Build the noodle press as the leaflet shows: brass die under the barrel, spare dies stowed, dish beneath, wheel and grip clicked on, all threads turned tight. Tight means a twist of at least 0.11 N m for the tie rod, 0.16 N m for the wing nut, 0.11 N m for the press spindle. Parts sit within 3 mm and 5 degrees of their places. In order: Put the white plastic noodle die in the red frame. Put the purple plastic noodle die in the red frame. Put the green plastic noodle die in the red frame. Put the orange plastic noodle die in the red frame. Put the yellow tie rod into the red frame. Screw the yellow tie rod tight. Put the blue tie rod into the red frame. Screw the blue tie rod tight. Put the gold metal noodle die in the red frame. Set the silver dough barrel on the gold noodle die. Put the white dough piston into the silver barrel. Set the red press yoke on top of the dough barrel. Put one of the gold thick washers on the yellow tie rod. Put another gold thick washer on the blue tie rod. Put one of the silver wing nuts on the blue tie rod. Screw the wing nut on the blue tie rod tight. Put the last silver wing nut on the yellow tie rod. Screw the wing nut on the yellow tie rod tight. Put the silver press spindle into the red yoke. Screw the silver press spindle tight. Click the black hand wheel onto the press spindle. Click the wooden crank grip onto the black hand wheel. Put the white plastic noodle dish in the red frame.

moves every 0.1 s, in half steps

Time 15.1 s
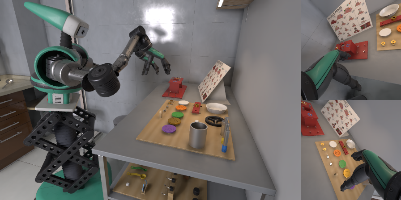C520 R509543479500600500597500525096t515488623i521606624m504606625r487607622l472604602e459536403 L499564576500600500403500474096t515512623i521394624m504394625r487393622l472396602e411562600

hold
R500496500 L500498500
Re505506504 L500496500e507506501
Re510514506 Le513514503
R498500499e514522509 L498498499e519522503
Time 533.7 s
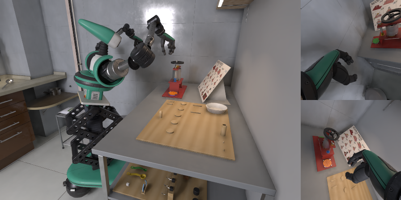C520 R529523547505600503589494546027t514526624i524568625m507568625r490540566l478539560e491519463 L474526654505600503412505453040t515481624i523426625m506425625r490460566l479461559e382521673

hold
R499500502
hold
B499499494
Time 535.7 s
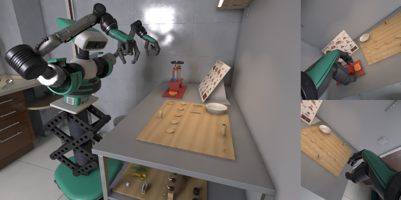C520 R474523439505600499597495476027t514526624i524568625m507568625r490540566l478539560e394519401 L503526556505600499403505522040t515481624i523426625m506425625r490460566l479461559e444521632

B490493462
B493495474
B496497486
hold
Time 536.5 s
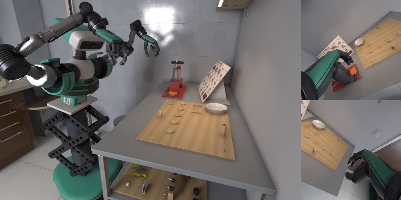C520 R466523432505600498595495470027t514526624i524568625m507568625r490540566l478539560e379519398 L502526547505600499404505529040t515481624i523426625m506425625r490460566l479461559e450521625

L502520476t500499500i500501500m500501500
L510542451t500495499m500502499
L515562429502500501500t500499500m500501500
L516566419t500496500i500501500m500502500
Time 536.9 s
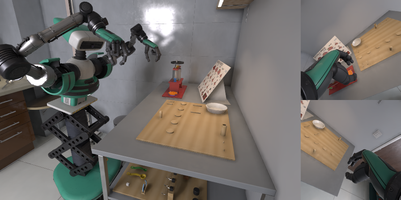C520 R466523432505600498595495470027t514526624i524568625m507568625r490540566l478539560e379519398 L504536536504600499404504529037t515478624i523427625m506427625r490460566l479461559e453520621

L514570415500502503500t501491499i500504500m500505499r500499498l500500498
L514570415t500502500i501500500m500499500r500500501l501500500e537488450
L515572416t500505501m500498501r500500501l500500501e535486446
L515570416m500497501
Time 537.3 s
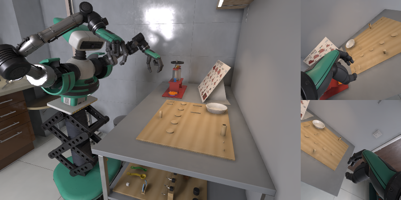C520 R466523432505600498595495470027t514526624i524568625m507568625r490540566l478539560e379519398 L507550519503600500404503529037t515479624i524427625m506427625r490460566l479461559e461518611

L515570416499500502500
L517572415
L517572415
L515570416500500500500
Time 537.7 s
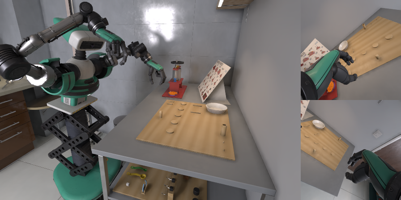C520 R466523432505600498595495470027t514526624i524568625m507568625r490540566l478539560e379519398 L510565501502600500404502530038t515480625i524427625m506426625r490460566l478461560e469519596

L515570416e530512418
L515570416500502500500e524512418
L515572416
L517568418499500502500
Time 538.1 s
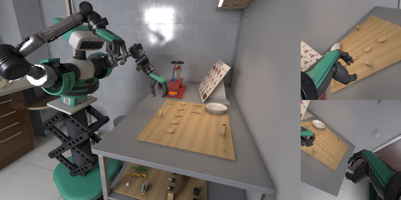C520 R466523432505600498595495470027t514526624i524568625m507568625r490540566l478539560e379519398 L513580484501600501405500530038t515480625i524427625m506426625r490460566l478461560e475522579

L513564425
L513550438
L508528462
hold
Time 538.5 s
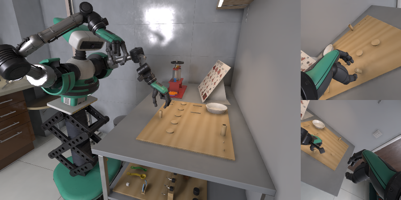C520 R466523432505600498595495470027t514526624i524568625m507568625r490540566l478539560e379519398 L515589473500600500405500530038t515480625i524427625m506426625r490460566l478461560e477528565

hold
L500498503
L502502501
L500512503
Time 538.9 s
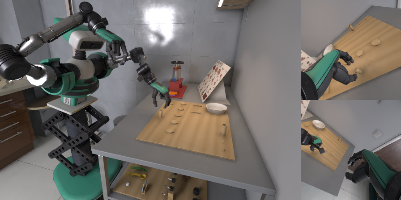C520 R466523432505600498595495470027t514526624i524568625m507568625r490540566l478539560e379519398 L515590473500600500405500530038t515480625i524427625m506426625r490460566l478461560e477528565

L500524506
L500532506e502506501
L500534503
L500532500
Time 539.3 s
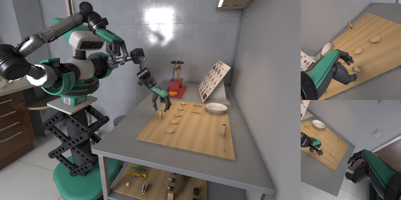C520 R466523432505600498595495470027t514526624i524568625m507568625r490540566l478539560e379519398 L515596474500600500405500530038t515480625i524427625m506426625r490460566l478461560e478530565

L500530500
L500518500
L500506500
hold
Lt500495500i500502501m500503500
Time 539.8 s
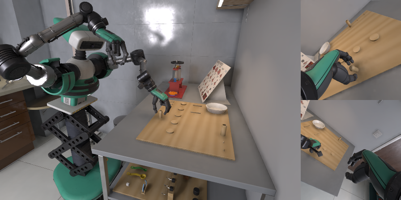C520 R466523432505600498595495470027t514526624i524568625m507568625r490540566l478539560e379519398 L515599474500600500405500530038t515480625i524427625m506426625r490460566l478461560e478532565

Lt500490500i500507501m500509500
Lt500487500i500511500m500512500
Lt500497500i500505500m500503500
Lt500494498i499504499m500503499r500500499l501500499
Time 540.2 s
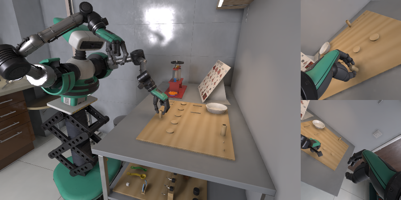C520 R466523432505600498595495470027t514526624i524568625m507568625r490540566l478539560e379519398 L515599474500600500405500530018t515469625i524436626m506436626r490460566l478461560e478532565

Lt500498500i499503500m500503500r499500500l501500500
Lt500498500i500502500m500502500
Lt501493498i500504499m500503498r500500499l500500499
Lt501485495i499506498m500505497r500500497l500500497
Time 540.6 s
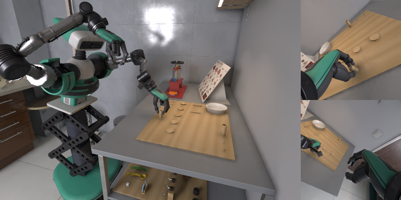C520 R466523432505600498595495470027t514526624i524568625m507568625r490540566l478539560e379519398 L515599474500600500405500530015t515468624i524438625m506437625r490460566l479461559e478532565

Lt502484494i499507497m499506497
Li498508498m499508498r500500497l501500497
Lr500500497
Li498509497m500507497l501499498
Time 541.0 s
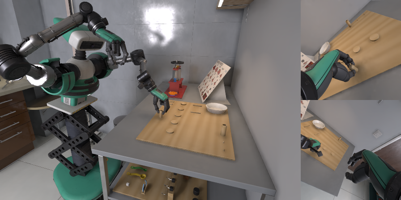C520 R466523432505600498595495470027t514526624i524568625m507568625r490540566l478539560e379519398 L515599474500600500405500530012t515465623i523437626m506438625r490460562l479460556e478532565

Lt501486496r500500497l500500498
hold
L499496502m500506498r500499497l500500498
L499480502
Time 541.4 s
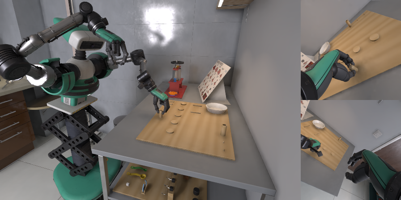C520 R466523432505600498595495470027t514526624i524568625m507568625r490540566l478539560e379519398 L515599474500600500405500530013t515466624i523438625m506439625r490460559l479460553e478532565

L500460503
L504440511r500499499l500499499
L507432526e493468530
L516434555e491466558
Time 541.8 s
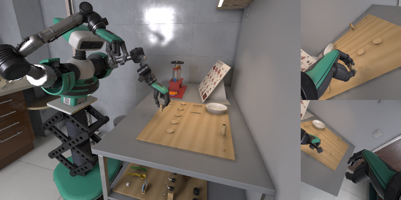C520 R466523432505600498595495470027t514526624i524568625m507568625r490540566l478539560e379519398 L516589477500600500405500530013t515466624i523438625m506439625r490459557l478459552e477527568

L523444582r500499499l500499499
L527452596
L528450594
L527450593e479492581
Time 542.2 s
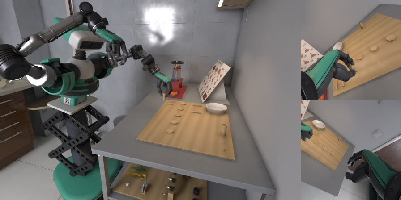C520 R466523432505600498595495470027t514526624i524568625m507568625r490540566l478539560e379519398 L521578495500600500405500530013t515466624i523438625m506439625r490458556l478458551e475524585

L527450593e475492576
L528452594e475498570
L528448594e471498569
L527452596e470502564
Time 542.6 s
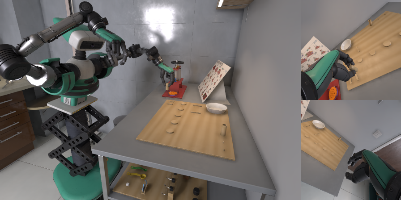C520 R466523432505600498595495470027t514526624i524568625m507568625r490540566l478539560e379519398 L527567514501600500405501530013t515466624i523438625m506439625r490458556l478458551e469523601

L527452593e470504558
L529450593e472504549
L528452594e471506547
L528450594e472508542
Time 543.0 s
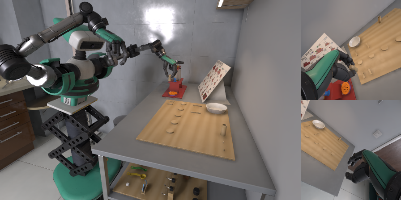C520 R466523432505600498595495470027t514526624i524568625m507568625r490540566l478539560e379519398 L533558533500600500405500530013t515466624i523438625m506439625r490458556l478458551e463524612

L527450593e476508535
L527452593e478506529
L527452593e479502525
L528452594e482498519
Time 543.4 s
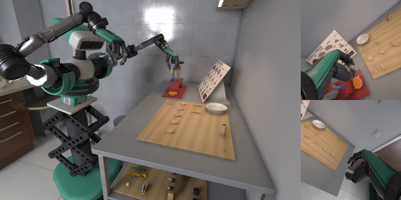C520 R466523432505600498595495470027t514526624i524568625m507568625r490540566l478539560e379519398 L539548553500600500405500530013t515466624i523438625m506439625r490458556l478458551e458526618

L528450594
L528452594
L527450593
L527452593
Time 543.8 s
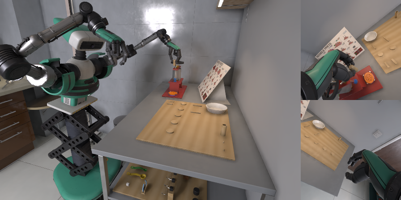C520 R466523432505600498595495470027t514526624i524568625m507568625r490540566l478539560e379519398 L545538572500600499405500530013t515466624i523438625m506439625r490458556l478458551e456525620

L527450593
L527452593
L526456587e507476480
L520476566e504480485
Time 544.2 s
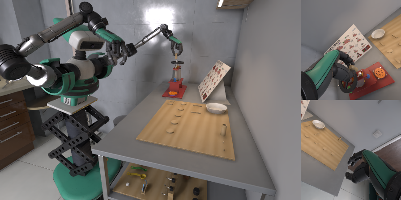C520 R466523432505600498595495470027t514526624i524568625m507568625r490540566l478539560e379519398 L550528591500600499405500530013t515466624i523438625m506439625r490458556l478458551e458522617

L514494546t500486495i499508498r499499499
L506506524
hold
L500500500
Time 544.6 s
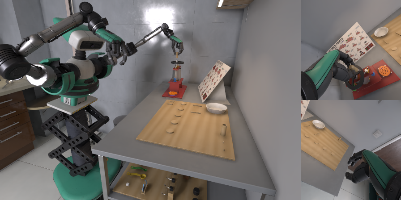C520 R466523432505600498595495470027t514526624i524568625m507568625r490540566l478539560e379519398 L552528597500600500405500530012t514466624i524438625m506438625r489457556l478458551e458521617

hold
L498500499
L497506497495500496500
L495512496492500494500
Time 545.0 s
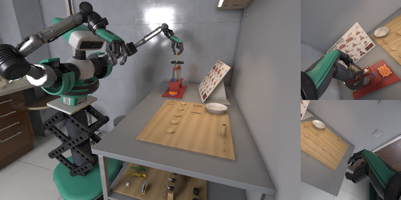C520 R466523432505600498595495470027t514526624i524568625m507568625r490540566l478539560e379519398 L552528597501600499405502530012t514466624i524438625m506438625r489457556l478458551e457522618

L495514496494500495500
L496512499t502486495
L500512500
L500514500
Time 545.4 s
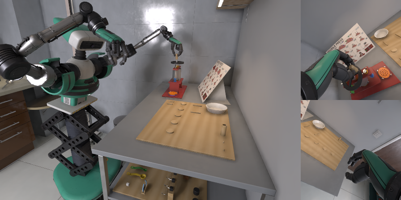C520 R466523432505600498595495470027t514526624i524568625m507568625r490540566l478539560e379519398 L552531597504600496405505530012t514466624i524438625m506438625r489457556l478458551e456525621

L500518500
L499520502
L499520502
L500518500
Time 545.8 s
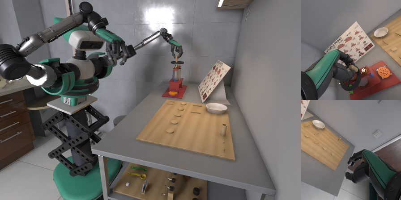C520 R466523432505600498595495470027t514526624i524568625m507568625r490540566l478539560e379519398 L552535597504600496405504530012t514466624i524438625m506438625r489457556l478458551e455527623

L500510500
hold
hold
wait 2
Lt503486495i499509497
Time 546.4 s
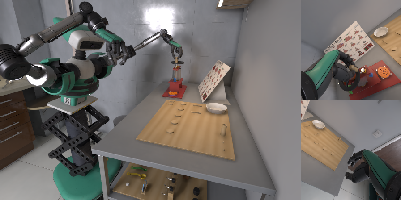C520 R466523432505600498595495470027t514526624i524568625m507568625r490540566l478539560e379519398 L552536597504600496405505530012t514466624i524438625m506438625r489457556l478458551e455527623

L500500497
hold
hold
hold
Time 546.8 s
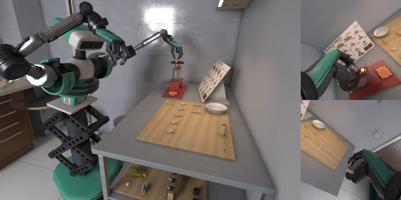C520 R466523432505600498595495470027t514526624i524568625m507568625r490540566l478539560e379519398 L552537596504600496405505530012t515466623i524439625m506439625r489457556l478458551e455528623

Lt501493498i499504499m500503499
L500498500t500500501i500501500m500501500
Lt500501500i500499500m500499500
Lt500501500i500498500m500498500
Lt500501499i500497500m500497500
